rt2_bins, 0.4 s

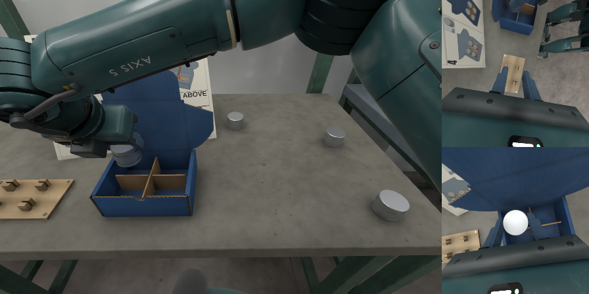R 438 138 944, 57 -7 -82, -12 -99 0, 49. L 430 363 1032, -6 -42 -90, -99 12 1, 30. Base. Head -7 40. Camera 114 -11 1193, 76 -10 -65, -13 -99 0

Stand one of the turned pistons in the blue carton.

0 133 128 123 128 128 128 165 128 128 128 128 128 128 185 128 128 128 128 128
